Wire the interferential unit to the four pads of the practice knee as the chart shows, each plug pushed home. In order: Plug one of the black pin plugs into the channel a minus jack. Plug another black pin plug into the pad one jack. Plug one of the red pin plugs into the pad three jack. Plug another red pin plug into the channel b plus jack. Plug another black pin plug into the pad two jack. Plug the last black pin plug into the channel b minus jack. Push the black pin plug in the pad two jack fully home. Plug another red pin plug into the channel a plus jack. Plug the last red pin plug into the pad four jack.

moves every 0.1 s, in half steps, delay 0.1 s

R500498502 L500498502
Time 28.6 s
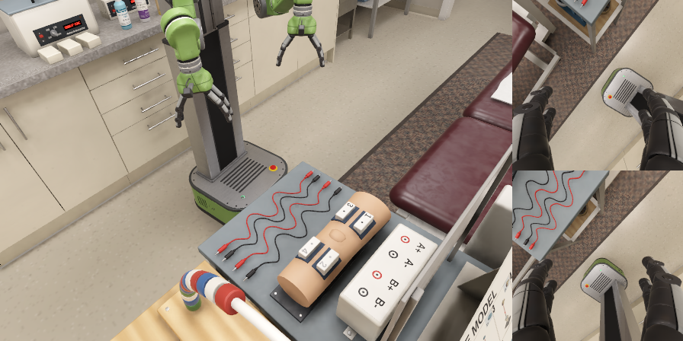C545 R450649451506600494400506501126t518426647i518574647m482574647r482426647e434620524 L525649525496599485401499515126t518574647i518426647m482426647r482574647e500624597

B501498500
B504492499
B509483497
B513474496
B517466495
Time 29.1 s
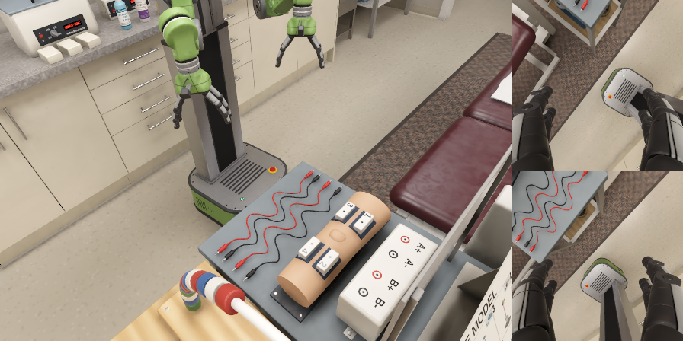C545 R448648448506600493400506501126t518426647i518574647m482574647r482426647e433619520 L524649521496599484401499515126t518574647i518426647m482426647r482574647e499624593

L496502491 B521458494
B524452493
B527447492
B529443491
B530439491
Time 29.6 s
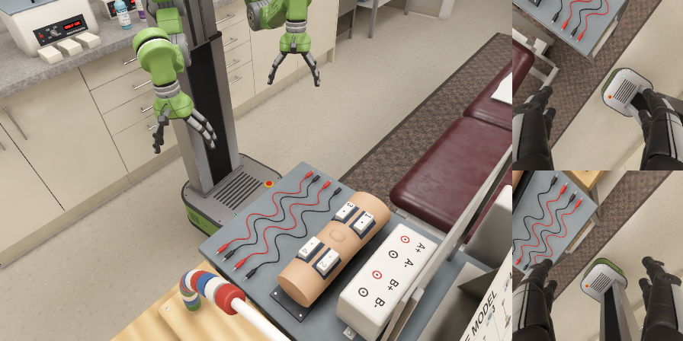C545 R439649420506600494400506504126t518426647i518574647m482574647r482426647e427619496 L516649492496599485402499517126t518574647i518426647m482426647r482574647e494624567

B531437491
B531437490
B531438490
B530439491
B529442492
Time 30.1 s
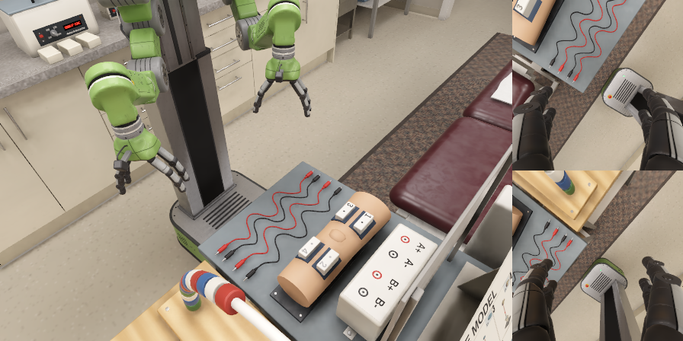C545 R424649381505600494400506507126t518426647i518574647m482574647r482426647e413619455 L504649450495599485402499521126t518574647i518426647m482426647r482574647e484624523

B527446492
B524452492
B521458493
B517466495
B513474496
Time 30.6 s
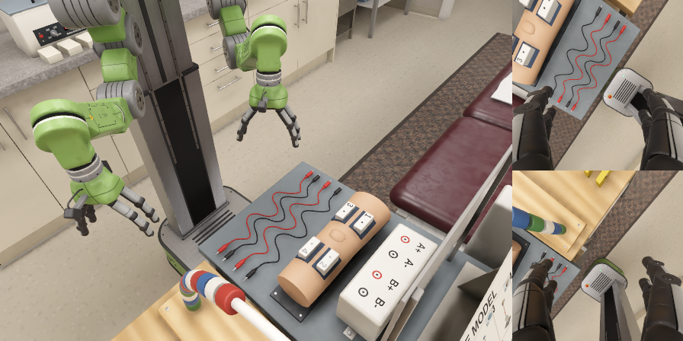C545 R413650357505600494401506510126t518426647i518574647m482574647r482426647e405619433 L495649424495599485403499524126t518574647i518426647m482426647r482574647e477624500

B509482497
B505490499
hold
hold
hold
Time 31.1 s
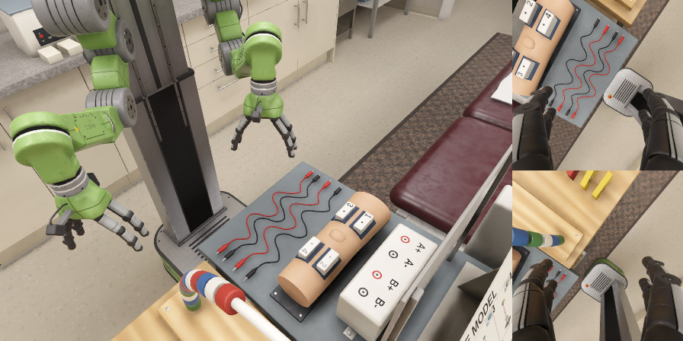C545 R410649350505600494401506510126t518426647i518574647m482574647r482426647e402619424 L492649417495599485403499524126t518574647i518426647m482426647r482574647e474624491

hold
hold
hold
hold
hold
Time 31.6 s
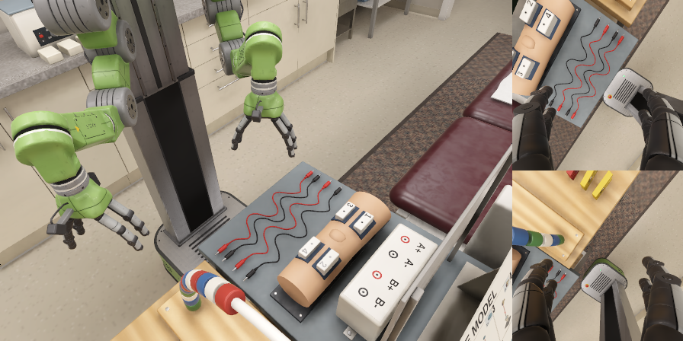C545 R410649350505600494401506510126t518426647i518574647m482574647r482426647e402619424 L493649417495599485403499524126t518574647i518426647m482426647r482574647e474624491

hold
E503500
E521500
E551501
E586502
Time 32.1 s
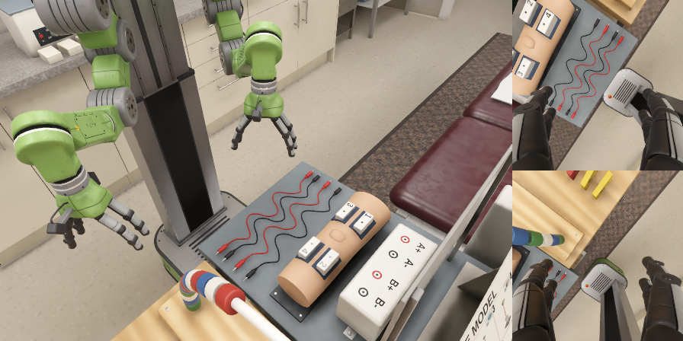C545 R410649351505600494401506510126t518426647i518574647m482574647r482426647e402619424 L493649417495599485403499524126t518574647i518426647m482426647r482574647e474624491

E611502
E619503
E608502
E579502
hold
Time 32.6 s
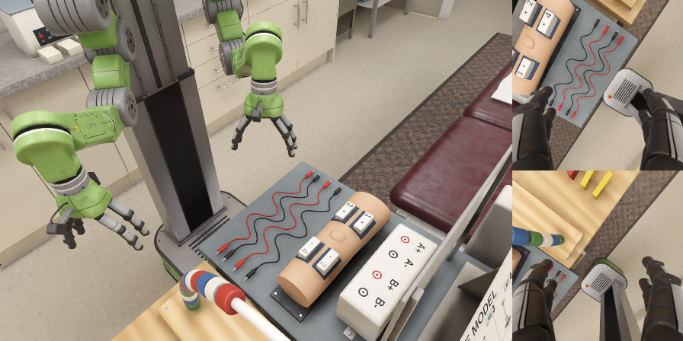C545 R410649351505600494401506510126t518426647i518574647m482574647r482426647e402619424 L493649417495599485403499524126t518574647i518426647m482426647r482574647e474624491

hold
hold
hold
hold
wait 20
R493484476494504503500t500505500i500495500m500495500r500505500 L520498506500502492500t500494500i500506500m500506500r500494500
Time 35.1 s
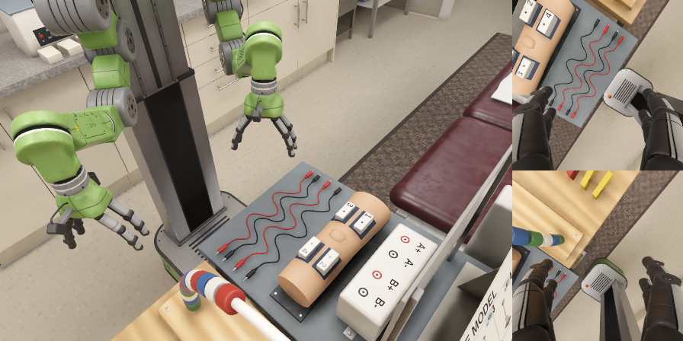C545 R410649351505600494401506510126t518426647i518574647m482574647r482426647e402619424 L493649417495599485403499524126t518574647i518426647m482426647r482574647e474624491

R485472450490510507500t500511500i500489500m500489500r500511500e503484463 L541498510502504482500t500489500i500511500m500511500r500489500
R468466442487526515500t500512500i500489500m500489500r500511500 L566496511503508469500t500488500i500512500m500512500r500488500
R448468444486540522500t500510499i500489499m500489499r500511499 L586490511505512459500t500491500i500511500m500511500r500489500
R426458438477554531500t500507500i500489500m500489500r500511500 L607480515509514449500t500493500i500511500m500511500r500489500
R409442430469566536500t500505500i500489500m500489500r500511500 L624468521515516441500t500495500i500511500m500511500r500489500
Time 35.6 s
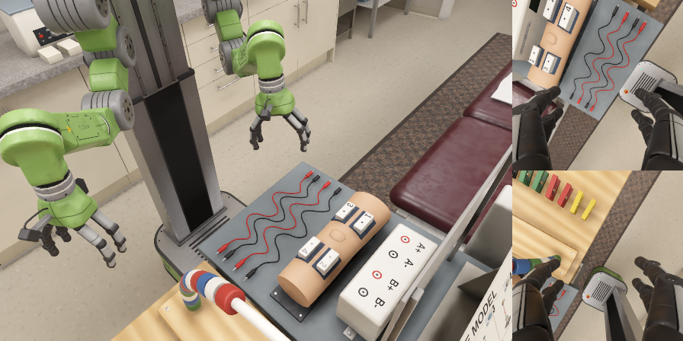C545 R404643339493599486404497527106t518439647i518561647m482561647r482439647e403617416 L506648419514598487406517530106t518561647i518439647m482439647r482561647e475624491

R402430437463570539500t500505500i500488500m500488500r500512500 L630454527520518438500t500495500i500511500m500511500r500489500
R400424449460570542500t500506500i500489499m500489499r500511499 L626442531525518437500t500494500i500511499m500511499r500489499
R404416462453568543500t500507500i500489494m500489494r500511494 L618428535529516435500t500493499i500511494m500511494r500489494
R411406472447564543500t500508500i500488489m500488489r500512489 L613416535532516435500t500492500i500512490m500512490r500488490
R422394481442558546500t500509498i500487485m500487485r500513485 L603404536539516437500t500491498i500513485m500513485r500487485e503496497
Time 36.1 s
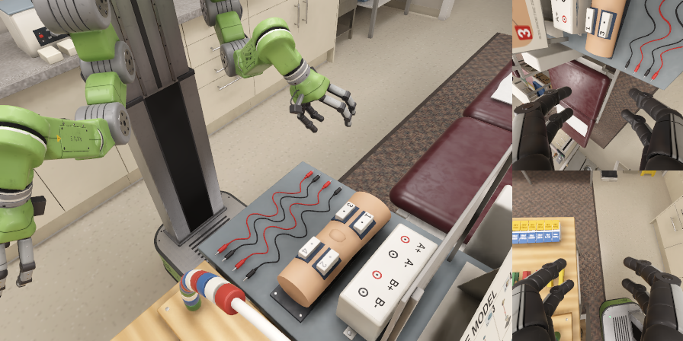C545 R378626323449582474440488579080t518448647i518544645m482544645r482456645e404617403 L540635425561579498432553550080t518552647i518456645m482456645r482544645e476624489

R435382482437550547500t500509495i500489489m500489489r500511489 L592396536543514438500t500491495i500511489m500511489r500489489e503496500
R456370481432540547500t500509492i500490494m500490494r500510494e516502482 L580388533549512438500t500491492i500510493m500510493r500490493e504500496
R476360481427530549500t500510488i500490498m500490498r500510498 L570380529553512440500t500491489i500510498m500510498r500490498e501500499
R503354480426516550500t500512488i500494499m500494499r500506499 L556372523559510440500t500488488i500506499m500506499r500494499
R530356479427504552500t500510492i500495500m500495500r500505500 L544372519561508440500t500490492i500505500m500505500r500495500
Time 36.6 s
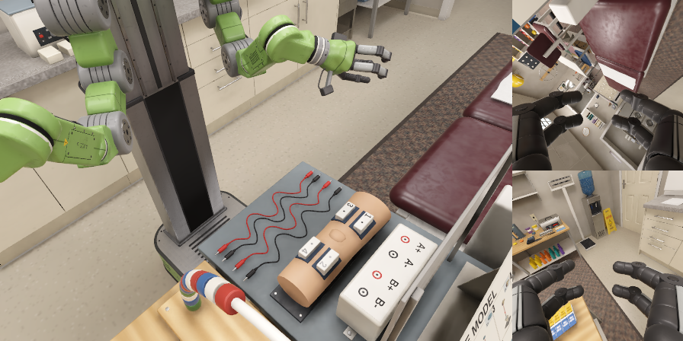C545 R362593317412536469476524594047t518463639i518526631m482526631r482474631e407618396 L564607434593535511471553579048t518537639i518473631m482473631r482527631e477623488

R557362475432490550500t500507497i500495500m500495500r500505500 L531372509564506443500t500492496i500505500m500505500r500495500
R579374473439480549500t500505499i500496500m500496500r500504500 L517376500567502446500t500494499
R601388474449470548500t500505500 L504382490567500448500t500495500
R616402479456464546500t500507500 L496390482568498450500t500493500
R627414484463458545500t500505499i500495498m500495498r500505498 L488400473570496451500t500496499i500505498m500505498r500495498
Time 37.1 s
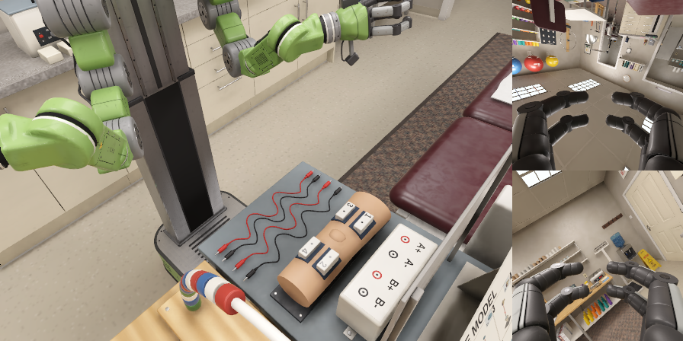C545 R378558309413477456451557566028t518475631i518519631m482519631r482481631e414621394 L571573435598481511490508599028t518524631i518481631m482481631r482519631e479623487

R634424489470456544500t500502500i500499500m500499500r500501500 L479412464571494453500t500499500i500501500m500501500r500499500
R641436496476458544500t500501499i500497499m500497499r500503499 L474424456573492454500t500499499i500503499m500503499r500497499e504496504
R644444504480458545500t500501500i500502501m500502501r500498501 L472436449574490456500t500499501i500498501m500498501r500502501e503494506
R647454513484460544500t500501500 L471452442573490457500e504496504
R647464521487462544500 L468468436574490458500e503498506
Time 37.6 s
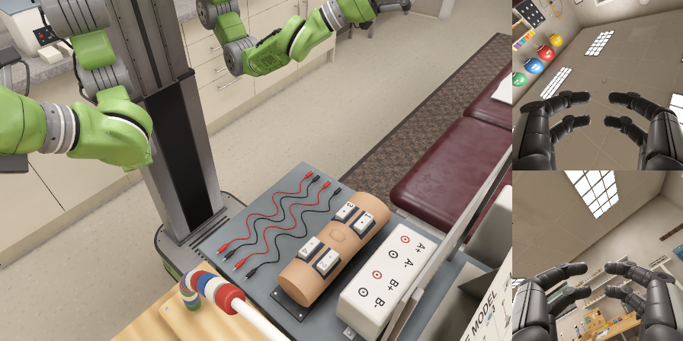C545 R414538306449438441415544528021t518480630i518517630m482517630r482483630e419624398 L566550423582443491476453585021t518520630i518483630m482483630r482517630e480622487

R647472530490466547500 L470484432574488458500t500499500e504500504
R647480538490468549500 L471496430574488458500e504498504
R645490543491470551500 L472512429574488458500
R644500547492472552500 L475526429575488460500
R642512548492474555500 L482542433575486463500
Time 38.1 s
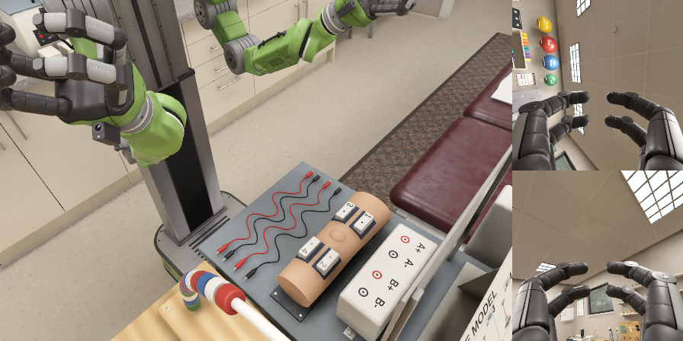C545 R454531313496421439400507498022t518481630i518519630m482519630r482481630e421626403 L558547404561433457445425538021t518519631i518482631m482482631r482518631e480622488

R640528548495476558500 L488556436575486463500
R634546545497480562500 L494568442575488463500
R630562541498484566500 L501578449577488464500
R620578537498488569500 L506590458578488465500
R609594536499490571500 L512600469580490467500
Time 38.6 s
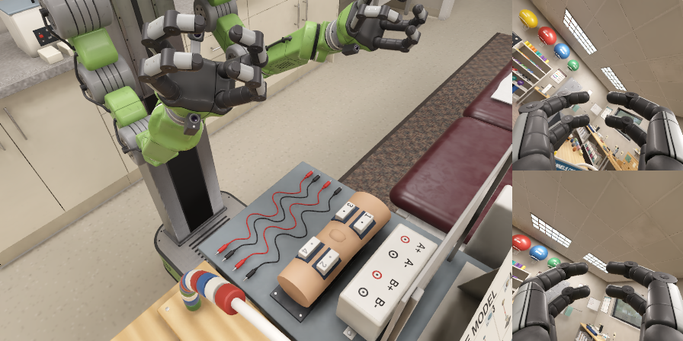C545 R491540324546430445412457481022t518481630i518519630m482519630r482481630e423631406 L556563387549455425420442482021t518519631i518482631m482482631r482518631e481624488

R594612534503490572500 L511606483578492468500
R582628529509490572500 L514612494578494468500
R562644526516490571500 L515618507580498470500
R545656523523490570500 L515620519579502473500
R522664523532492567500 L515624533579504475500
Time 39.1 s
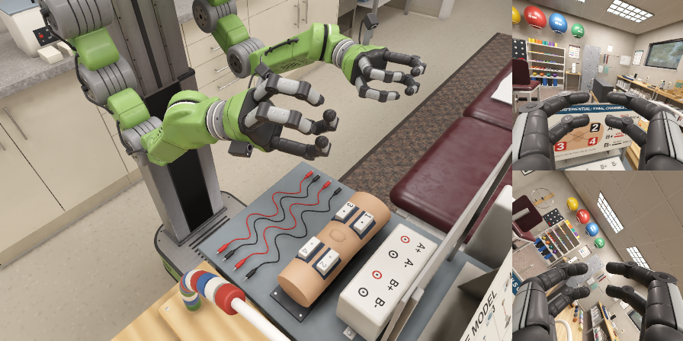C545 R516572331581474448454416471022t518481630i518519630m482519630r482481630e422634409 L559593382548500412413494452021t518519631i518482631m482482631r482518631e482625489

R504666524539496563500e493502513 L515624544579508478500
R480662525542502560500e494506511 L514622560579510484500
R462656526542506557500 L511614571578512485500
R442648529542512557500 L508606582578514488500
R426640530543518556500 L503598589575514491500
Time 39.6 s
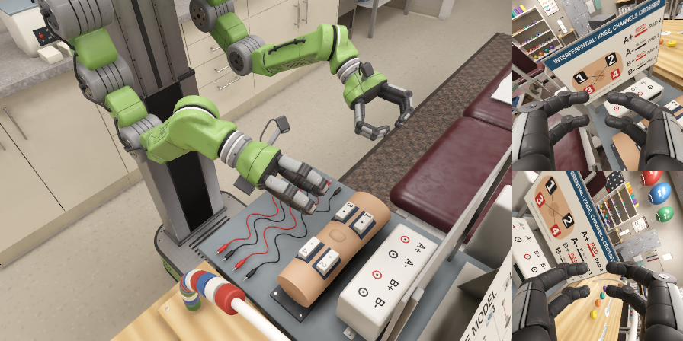C545 R515617337579536451502419442022t518481630i518519630m482519630r482481630e419635414 L563627395547549427413540472021t518519631i518482631m482482631r482518631e482624491

R419614529538522550500 L499580585565514495500
R422590526534522543500 L496562574554514498500
R433564521527522533500 L495542555540514500500
R448544515518518524500 L497528540527510502500
R469522508511510514500 L497514520514506500500
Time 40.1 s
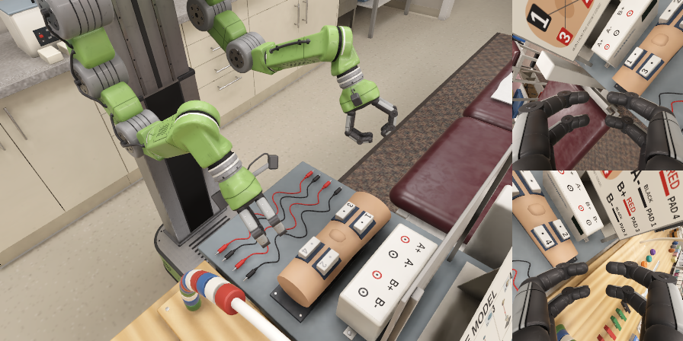C545 R495646344548577458516445418022t518481630i518519630m482519630r482481630e416634417 L563647416542579455414551509021t518519631i518481631m482482631r482518631e482622492

L497504508506502500500
R499498501
hold
hold
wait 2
R497498503 L497496500
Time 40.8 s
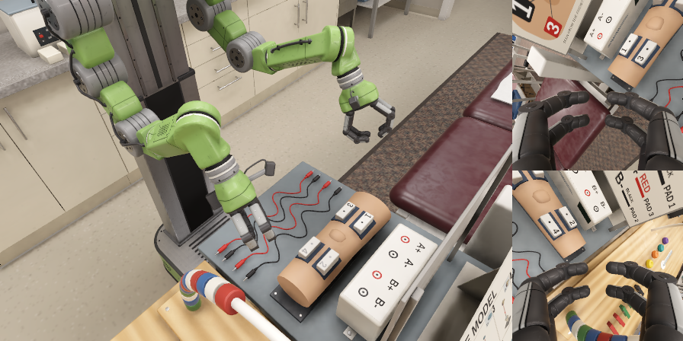C545 R491649345541582460516450415022t518481630i518519630m482519630r482481630e416634417 L563649419541582460414550514021t518519631i518481631m482482631r482518631e482622492

hold
hold
hold
R499502501 L499504501
R499514501e503516497 L499514501e501518499
R499530501e503534497 L499530501e501536499
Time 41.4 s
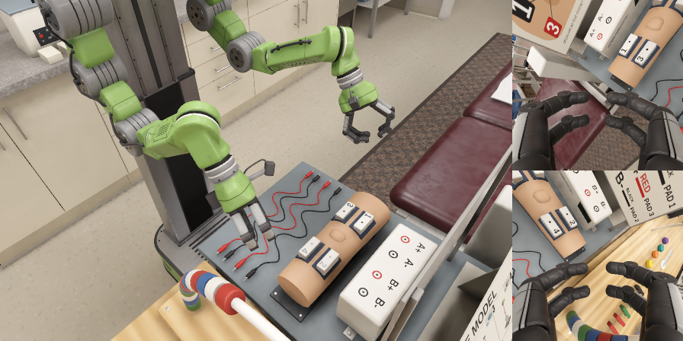C545 R491650346541582460516450415022t518481630i518519630m482519630r482481630e416635418 L563650418541582459414550514021t518519631i518481631m482482631r482518631e482623492

R499546501e501546499 L499546501e501548499
R500552500e499548501 L499554501e500550500
R499556501e499550501 L499556501e499550501
R499550501e500548500 L499550501e500548500
R499544501e501546499 L497544503e501546499
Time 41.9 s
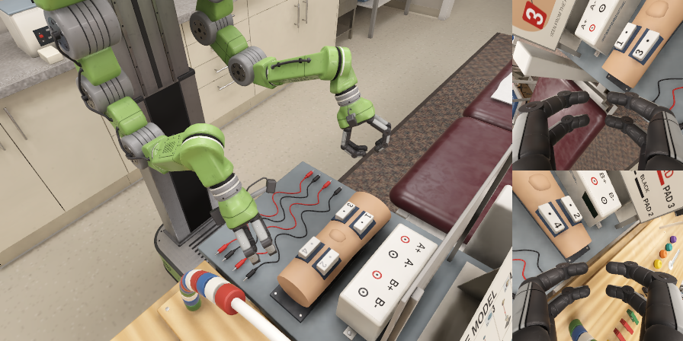C545 R491663346541582460516450415022t518481630i518519630m482519630r482481630e416645418 L563663418541582459414550514021t518519631i518481631m482482631r482518631e482633492

R499542501e501546499 L497542503e501546499
R499536501e503544497 L499538501e503544497
R499524501e504534496 L499524501e504534496
hold
hold
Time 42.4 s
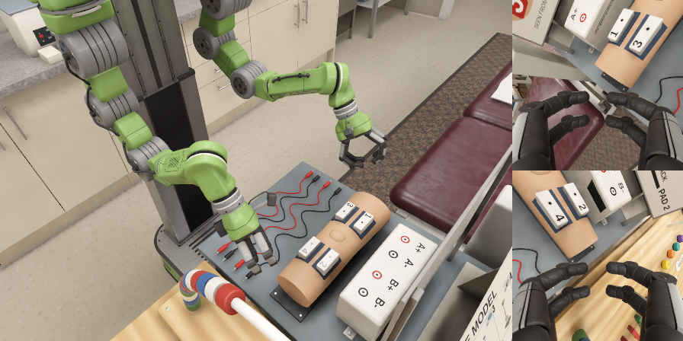C545 R491672346541582460516450415022t518481630i518519630m482519630r482481630e416656418 L563672419541582459414550514021t518519631i518481631m482482631r482518631e482644492

L499498501
hold
hold
R489506511503494520500
R477510522505488537500
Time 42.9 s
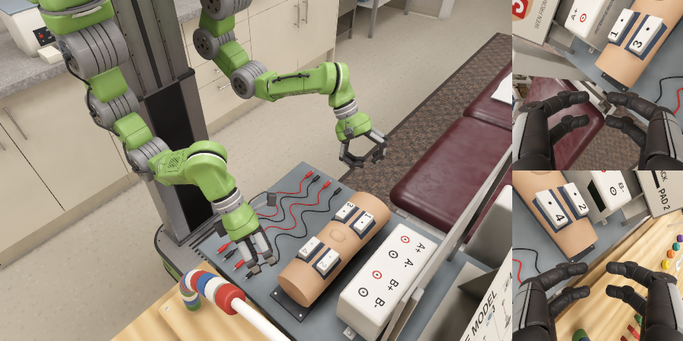C545 R490672346538584461520452415022t518481630i518519630m482519630r482481630e417656417 L563672419541582459414550514021t518519631i518481631m482482631r482518631e482645492

R474512528505484545500
R474516528507484547500
R476518527507486547500
R477520525505486548500
R479524524504486550500
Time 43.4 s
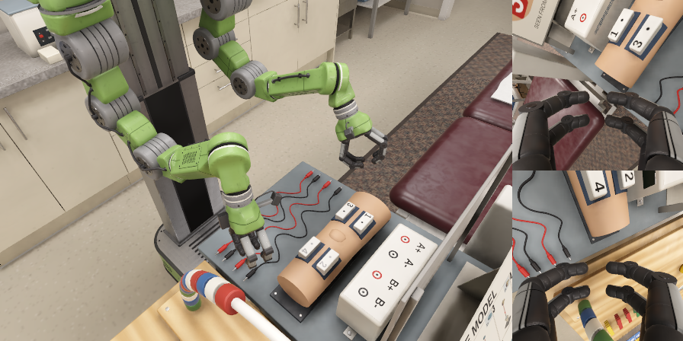C545 R484676352509594468545467417022t518481630i518519630m482519630r482481630e423652415 L563672419541582460414550514021t518519631i518481631m482482631r482518631e482645492

R480530522502488548500
R483538522500488548500
R484544521497490548500
R486552517495492547500
R490560513491494542500
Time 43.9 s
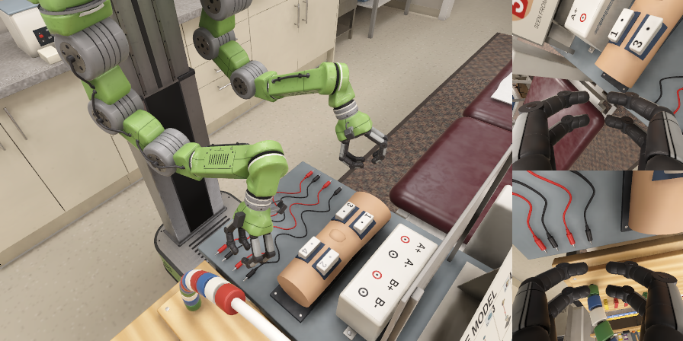C545 R478686358471590467563492423022t518481630i518519630m482519630r482481630e430649415 L563672419541582460414550514021t518519631i518481631m482482631r482518631e482645492

R496556507490494532500
R500544503490496521500
R499524501493498510500
hold
R499500501499500499500
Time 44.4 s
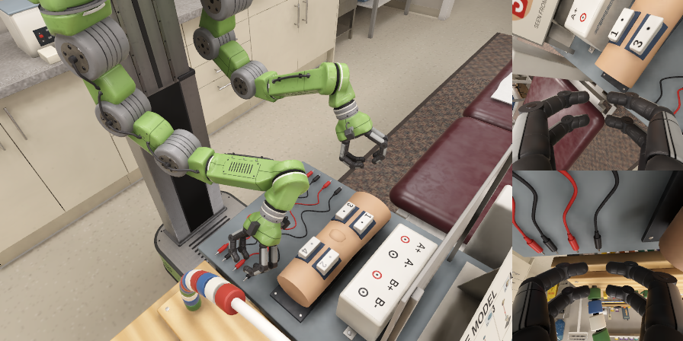C545 R477697359453579460566501425022t518481630i518519630m482519630r482481630e436651416 L563672419541582460414550514021t518519631i518481631m482482631r482518631e482645492

hold
R499502501499500501500
R503510503491500508500
R506520506484502515500
R506526509483502520500
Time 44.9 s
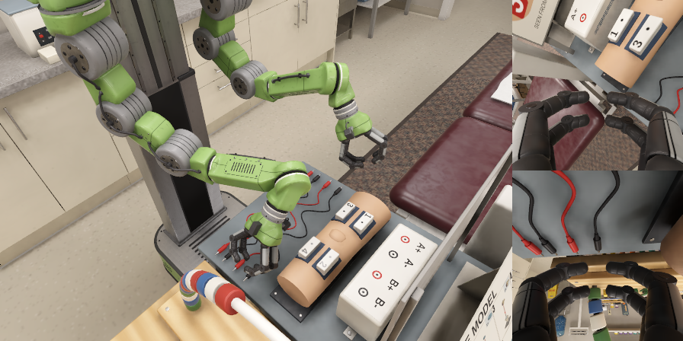C545 R477698359450575456566500425022t518481630i518519630m482519630r482481630e437651416 L563672419541582460414550514021t518519631i518481631m482482631r482518631e482645492

R504530507483502520500
R501532504483500520500
R499532501483500517500
R496526499487500513500
R494518497493500507500
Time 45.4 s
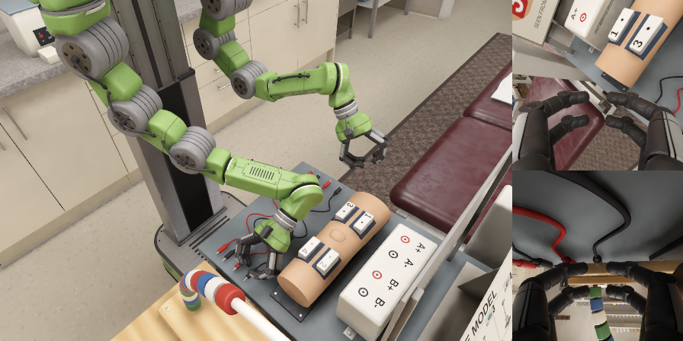C545 R478706360437557447564500424022t518481630i518519630m482519630r482481630e446650417 L563672419541582460414550514021t518519631i518481631m482482631r482518631e482645492

R496510499497500503500
Rt500500501
Rt500505501i500495500m500495500r500505500
R492506500t500505501
Ri500495500m500495500r500505500
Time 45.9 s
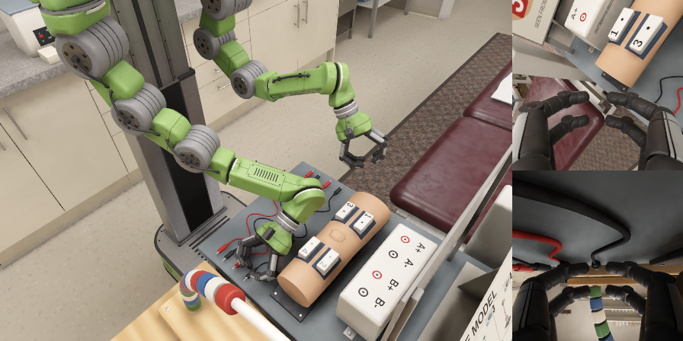C545 R478707359436555446564500423017t518483630i518517631m482517631r482483631e449648416 L563672419541582459414550514021t518519631i518481631m482482631r482518631e482645492

Rt500503500i500495500m500495500r500505500
Rt500503500i500495500m500495500r500505500
Rm500495500r500505500
Rt500498500i500501500m500495500r500505500
Ri500501500m500495500r500505500
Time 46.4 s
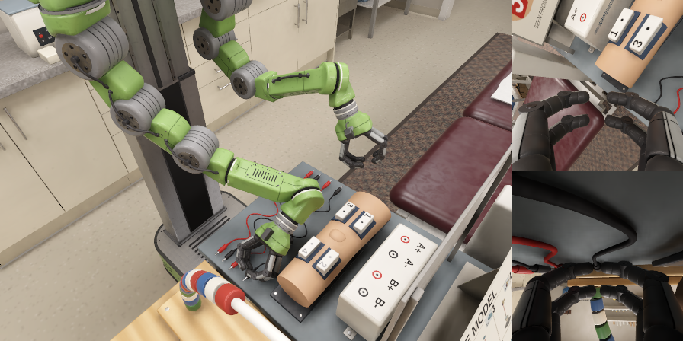C545 R477708359436554446564500423009t518487631i518512631m482510631r482490631e448649416 L563672419541582459414550514021t518519631i518481631m482482631r482518631e482645492

Rm500495500r500505500
Rt500504499i500494498m500496497r500504497
Rt500508496i500488494m500491493r500509493
Rt500511494i500484491m500487489r500513489
R497500500m500488491r500512491
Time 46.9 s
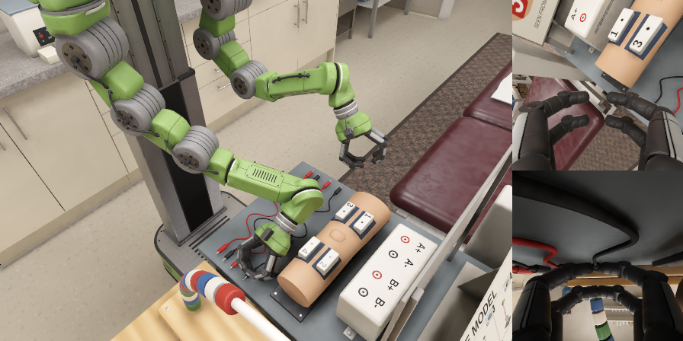C545 R477708359436554446564500424007t518488630i518511630m482506629r482494629e448649416 L563672419541582459414550514021t518519631i518481631m482482631r482518631e482645492

Rt500510495i500485491m500487491r500513491
Rm500487492r500513492
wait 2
R499482499510500490500 L489502508517506503500
R497464497520498478500 L477508517532512505500
R496458496526496469500 L473508521540514506500
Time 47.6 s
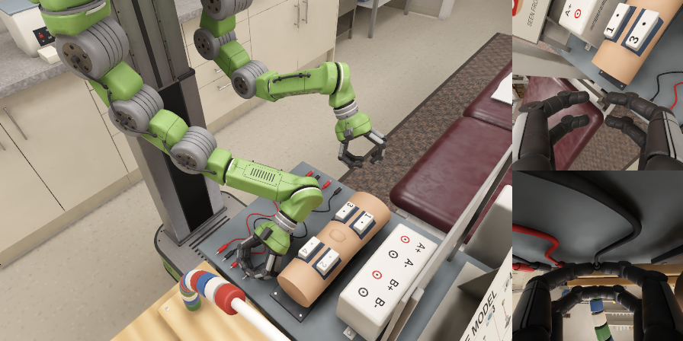C545 R478706359439560448565500424007t518489630i518511630m482506629r482494629e446650416 L562673420538585465414547521021t518519631i518481631m482481631r482518631e483644491

R496466496530496468500 L472510520540514506500
R499474493530496468500 L474512520541512505500
R500480494530498468500 L476518518542512506500
R500486494530498468500 L477520517542512506500
R500488494531496466500 L477522517542512503500
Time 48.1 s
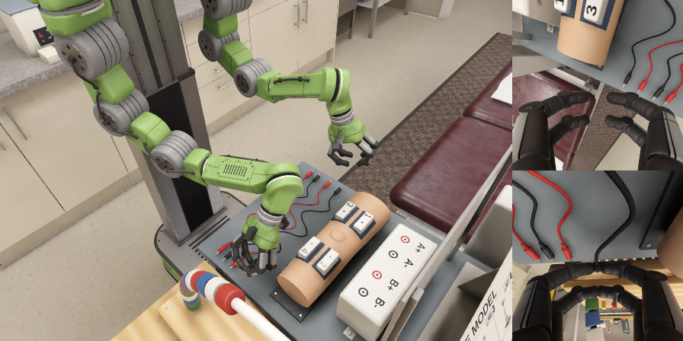C545 R478699358463586466567500426006t518489630i518511630m482506629r482494629e434651415 L555677426531595494416531545021t518519631i518481631m482481631r482518631e486640486

R499490493531496466500 L479524515541512502500
R497492494531496466500 L479528515541512502500
R499494496530496468500 L480536514541510499500
R500494494529496469500t500508496i500486492m500489493r500511493 L480544511541508496500
R500496497520496480500t500505498i500490495m500493496r500507496 L486550508540506492500
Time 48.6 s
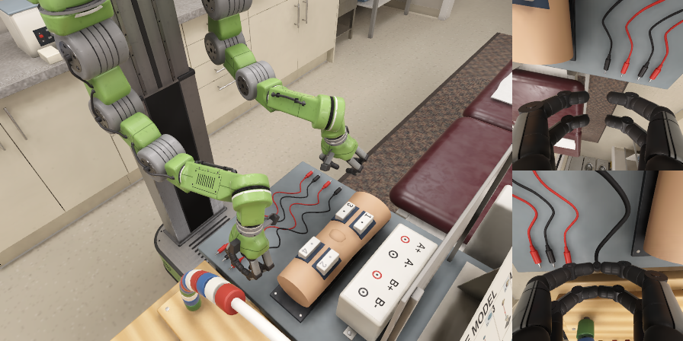C545 R479698357492599491570500429006t518489630i518511630m482506629r482494629e427650412 L550685431532591526422509561021t518519631i518481631m482481631r482518631e487638478

R499498499507498493500t500504498i500492496m500495497r500505497 L490554504535506490500
L494550503526504489500
L497538500516502490500
L499520501509500494500
L499506501
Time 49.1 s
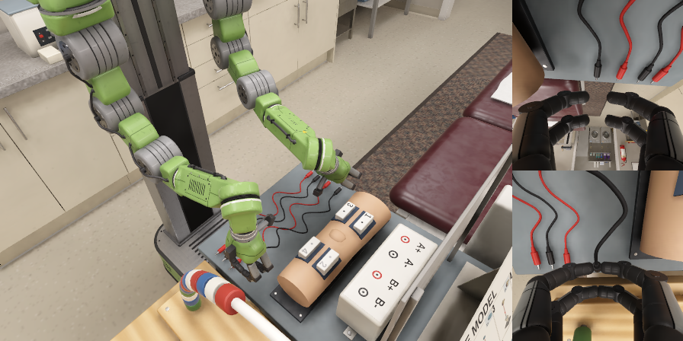C545 R479698357498600497571500430007t518488630i518511630m482506629r482494629e425650410 L549697432539579547424500565021t518519631i518481631m482481631r482518631e488641471

hold
hold
L496510499507500493500
L493522496516500485500
L493528493520500480500
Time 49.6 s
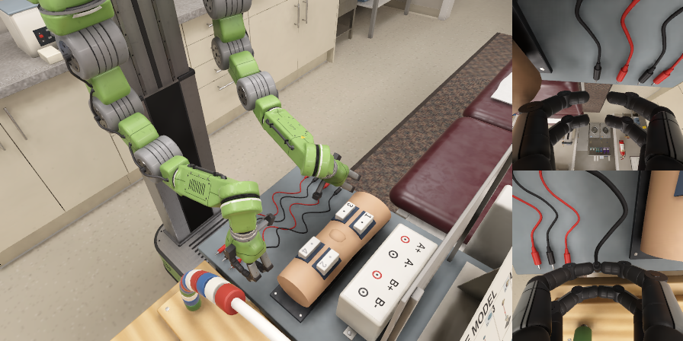C545 R479698357498600497571500430007t518488630i518511631m482506629r482494629e425650410 L548699431542575550424499565021t518519631i518481631m482481631r482518631e488641469

L494528494520500480500
L497530497520500483500
L499532499519498485500i500498500
R501500501 L503526503514498489500
L503518506509500492500
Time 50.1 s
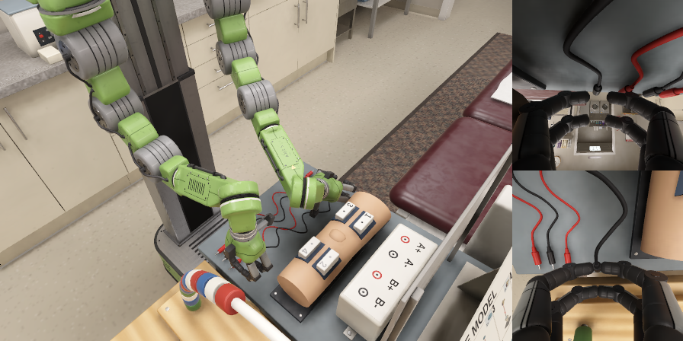C545 R479698357498600497571500430007t518488630i518511631m482506629r482494629e425650410 L548706430552557563423500564021t518519631i518482630m482481631r482518631e488642459

L501510507
hold
Lt500495500i500505500m500505500r500495500
Lt500495501i500505500
Lm500505500r500495500
